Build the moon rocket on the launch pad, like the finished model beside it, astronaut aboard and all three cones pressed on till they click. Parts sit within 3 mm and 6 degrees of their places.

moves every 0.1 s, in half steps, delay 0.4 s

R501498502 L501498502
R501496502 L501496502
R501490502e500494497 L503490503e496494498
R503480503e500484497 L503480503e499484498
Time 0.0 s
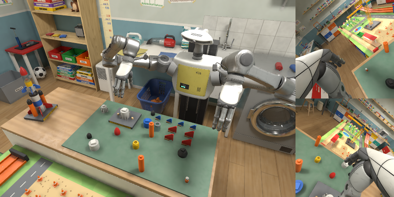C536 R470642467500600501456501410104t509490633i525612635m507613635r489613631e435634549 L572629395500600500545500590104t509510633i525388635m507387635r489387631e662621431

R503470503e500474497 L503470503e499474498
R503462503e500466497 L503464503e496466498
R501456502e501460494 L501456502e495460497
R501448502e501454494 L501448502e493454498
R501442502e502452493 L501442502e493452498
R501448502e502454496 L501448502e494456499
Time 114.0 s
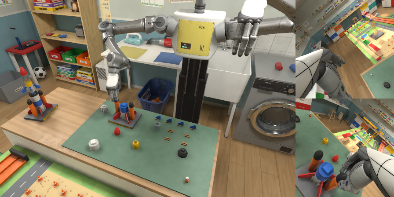C536 R450668483500600500486500401020t515532635i526567636m507568636r489547560e428597592 L579560411500600500539500592104t509510633i525388635m507387635r489387631e666552452

Rt499513497
Rt499513497m500495498
Rt499513496
Rt499513496
Rt499506498i499497499m500497499
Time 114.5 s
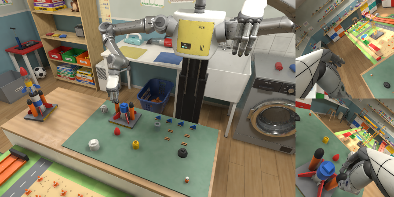C536 R450671483500600500486500401020t515532634i526567636m507568636r489547560e428599591 L579560411500600500539500592104t509510633i525388635m507387635r489387631e666552452

Rt500500501i500499500m500499500
Rt500499500i500501500m500501500
hold
Rt500500499i500502500m500501500
Rt500499500m500501500
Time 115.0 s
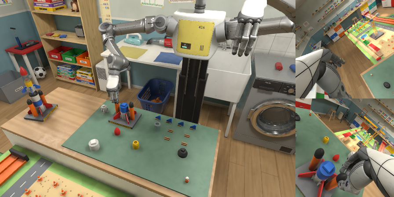C536 R450671483500600500486500401020t515531634i526567636m507568636r489547560e428599591 L579560411500600500539500592104t509510633i525388635m506387635r489387631e666552452

Rt499496500i500505500m500505500
Rt499495500i500507500m500506500r500498505
Rt499497500
Rr500499506
Ri499500500r500499506
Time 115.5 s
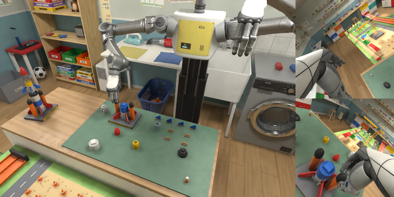C536 R450671483500600500486500401025t515529634i526570636m507570636r489547560e428599591 L579560411500600500539500592104t509510633i525388635m507387635r489387631e666552452

Rr500499505
R501494501
R503484503r500499502
R503474503
R501468501
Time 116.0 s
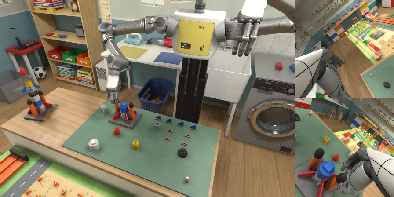C536 R450671483500600500486500401034t514525635i526576636m507576636r489544569e428599591 L579560411500600500539500592104t509510633i525388635m507387635r489387631e666552452

R501464501
R501466501
R503474503
hold
hold
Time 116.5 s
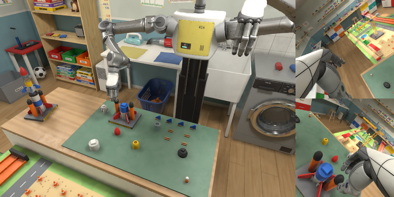C536 R450666483500600500486500401034t514525635i525575636m507576636r489543571e427596592 L579560411500600500539500592104t509510633i525388635m507387635r489387631e666552452

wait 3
R501498501
hold
R503498500
hold
R501498501
hold
Rt501503500i501505500m500501500
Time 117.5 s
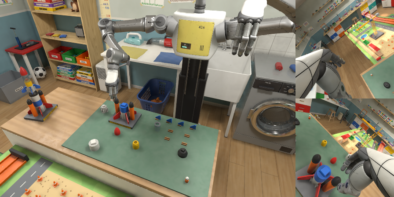C536 R450662483500600500486500401034t514525635i525575636m507576636r489543571e427593592 L579560411500600500539500592104t509510633i525388635m507387635r489387631e666552452

Rt504521499i502520500m500513503r500499507
Rt509549489i503549491m500544501r498509536
Rt513567473i502565476m499564491r494553557
Rt512554471i501551474m498569473r492601533
Rt508533475i500524483r494601494
Rt503512489i500508492r498559474
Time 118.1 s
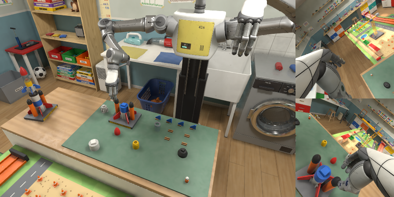C536 R450662483500600500486500401033t516538634i527590636m507585638r490542577e427593592 L579560411500600500539500592104t509510633i525388635m506387635r489387631e666552452

Rt501505495i500506493m499507493
Rr500504495
R507502496497502503500r500499500
R515510484495508506500t500501499r500503496
R525518474490516507500
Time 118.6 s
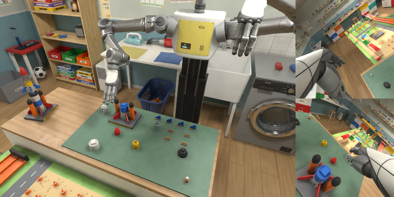C536 R450662483500600500486500401038t530603603i529651609m505663613r481654609e427593592 L579560411500600500539500592104t509510633i525388635m507387635r489387631e666552452

R533524468486524512500
R536526465481530515500
R537526463478532515500e527606454
R536528465476532514500e535604451
R536530465476532514500e542604449
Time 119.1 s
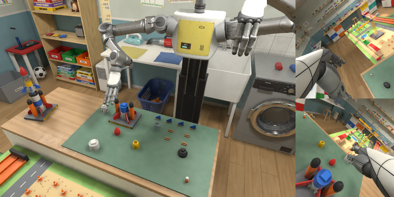C536 R453665479496600496479495402040t530605601i529655604m504666610r482653610e428600589 L579560411500600500539500592104t509510633i525388635m507387635r489387631e666552452

R534532466475532512500
R533532468475532512500
R532538469475530509500
R530540471475530509500
R525542477479524508500
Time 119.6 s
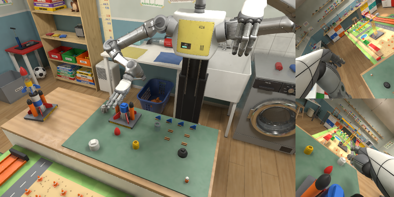C536 R461672469481596480454473415040t530605601i529655604m504666610r482653610e435625579 L579560411500600500539500592104t509510633i525388635m507387635r489387631e666551452

R521544484486512506500e539542476
R511540491494504503500e521520487
R503530497
R499522501
R500516503
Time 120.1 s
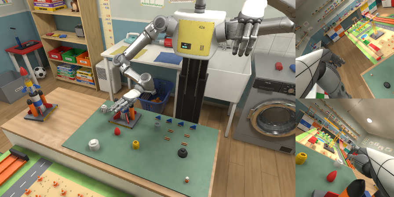C536 R467682461468589467438454436040t530605601i529655604m504666610r482653610e450648569 L579560411500600500539500592104t509510633i525388635m507387635r489387631e666551452

R501514501
R501512501
R501514501
R500516503
R499518501
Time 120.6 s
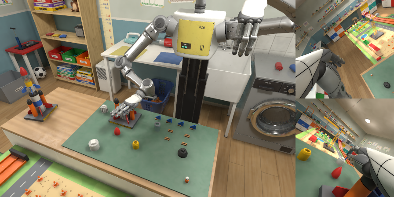C536 R468689460467588466438453437040t530605601i529655604m504666610r482653610e454652568 L579560411500600500539500592104t509510633i525388635m506387635r489387631e666551452

R499522501
R499522501
hold
hold
R496512502
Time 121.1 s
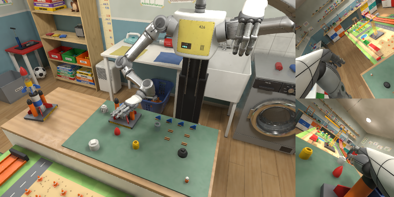C536 R469690460467589467438454436040t530605601i529655604m504666610r482653610e454652568 L579560411500600500539500592104t509510633i525388635m507387635r489387631e666552452

R497502503
R497490503e497496500
R497478503e494492497
R500458503e491488495
R497444506e489484495
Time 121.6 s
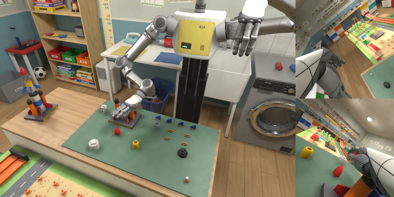C536 R469690460468589468438455436040t530605601i529655604m504666610r482653610e454652567 L579560411500600500539500592104t509510633i525388635m506387635r489387631e666552452

R475440515497506500500e480478503
R449452526499512501500e475474515
R425474534500516500500e474476528
R413496537500518500500e477478536
R412516538500520500500e483486539
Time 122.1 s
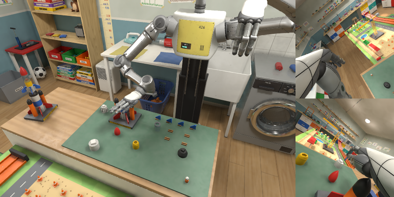C536 R468681460467588466438453437040t530605601i529655604m504666610r482653610e452650567 L579560411500600500539500592104t509510633i525388635m507387635r489387631e666551452

R422528537499518501500e491492533
R447538527499514501500
R472540515500510500500
R492534506
R499526501
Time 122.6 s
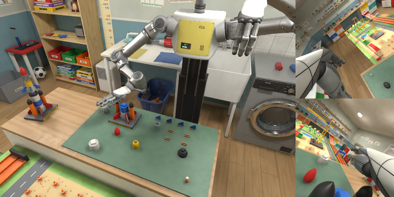C536 R448679469463588472429453447040t530605601i529655604m504666610r482653610e446644575 L579560411500600500539500592104t509510633i525388635m507387635r489387631e666551452

R501518501
R501514501
R500512503
R501512501
R501516501
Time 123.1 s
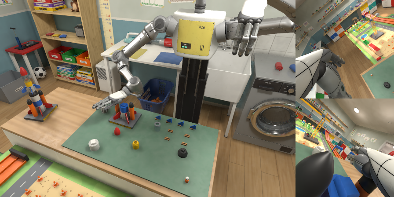C536 R442688471461588474426453452040t530605601i529655604m504666610r482653610e447646579 L579560411500600500539500592104t509510633i525388635m507387635r489387631e666551452

R501518501
R499520501499500501500
R499522501
hold
hold
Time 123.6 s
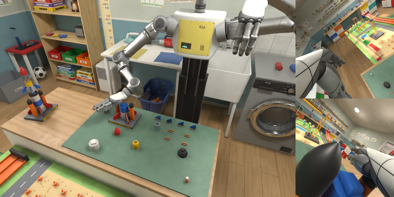C536 R442689471461588474426453451040t530605601i529655604m504666610r482653610e448647579 L579560411500600500539500592104t509510633i525388635m507387635r489387631e666551452

hold
R496512502e501500499
R497502503
R496490502
R499478501
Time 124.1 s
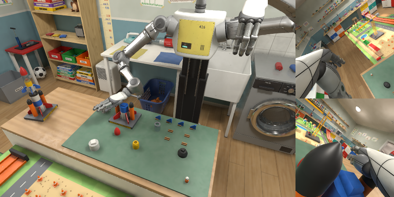C536 R442690471462589475426455450040t530605601i529655604m504666610r482653610e448647579 L579560411500600500539500592104t509510633i525388635m507387635r489387631e666552452

R500458503
R504442504
R504428504e480474492
R503422503e478468488
R500416500e480468487
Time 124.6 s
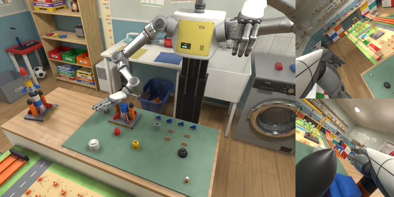C536 R442687471461589474426454451040t530605601i529655604m504666610r482653610e447646579 L579560411500600500539500592104t509510633i525388635m507387635r489387631e666552452

R500416500e483472486
R501416501e482470484
R502420504e482470484
R502448504
hold
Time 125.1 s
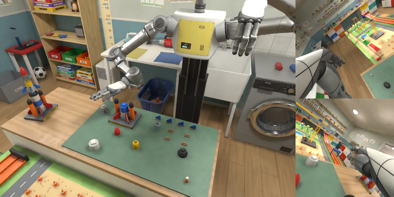C536 R442668471461588473426453452040t530605601i529655604m504666610r482653610e443639578 L579560411500600500539500592104t509510633i525388635m507387635r489387631e666551452

hold
R501500501
hold
Rt498490510i500495507m501497503r499503496
Rt491460529i499487514m501486512r500477515
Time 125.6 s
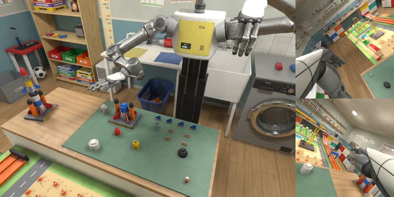C536 R442655472461588474426453452040t530605601i529655604m504666610r482653610e439634576 L579560411500600500539500592104t509510633i525388635m507387635r489387631e666552452

Rt484423535i498471524m502469521r504423517
Rt482403521i498469521m502456520r507396480
Ri498473514m501466512r507424448
Rt493457495m500479504r503471448
Rr501496475
Rt499493498
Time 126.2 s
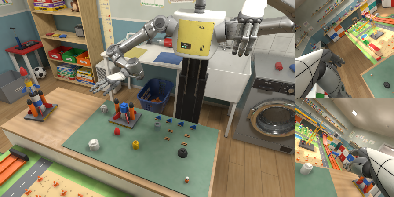C536 R442655471461588474426453452062t522566629i527639620m506650624r482620629e439634575 L579560411500600500539500592104t509510633i525388635m506387635r489387631e666552452

R501500499t500501500i500503499m500497500
R495506485503496500500t501506501i500500499m500495500
R488514466506492497500t501509501i501496499m500492500
R484522450510486495500t502510500i501494499m500490500
R481526441512482493500t502510500m500489500
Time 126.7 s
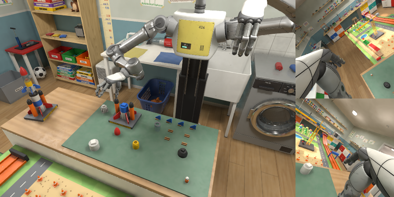C536 R442655471461588474426453452104t509490633i525608636m506613636r489543572e439634575 L579560411500600500539500592104t509510633i525388635m506387635r489387631e666552452

R480528437515478492500t501509500i500495499m500489500e496480463
R478526436515478490500t501503500i500492500m500495500e494476459
R480524437515478490500t501503500i500496500m500495500e497478456
R480526437514478488500t500503500i500495500m500496500e501482455
R479526434514478488500i500496500
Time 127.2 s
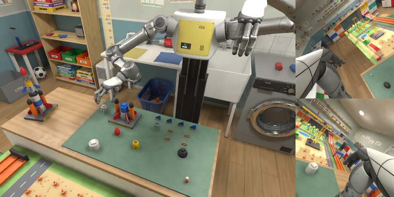C536 R439660462465591477430459442081t511503634i526601636m506600635r489543572e439633570 L579560411500600500539500592104t509510633i525388635m507387635r489387631e666552452

R479528434512478487500t500502500i500498500r500500499
R478528436512478487500t500507500i500497500m500496500r500500497
R480530437512480487500t500501500i500499500m501500500r500500499
R480530437512480487500m500501500r500500501
R481534438512480487500m500502500
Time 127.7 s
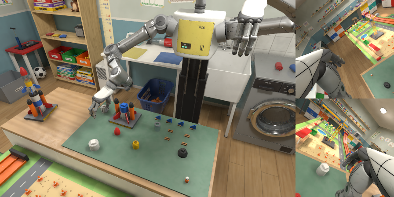C536 R433668446478596485439474425066t512509634i526592636m506591636r489543572e439627560 L579560411500600500539500592104t509510633i525388635m507387635r489387631e666551452

R480538443512480484500
R483542448511482485500
R487542461507488490500
R493542475501494496500
R497526489
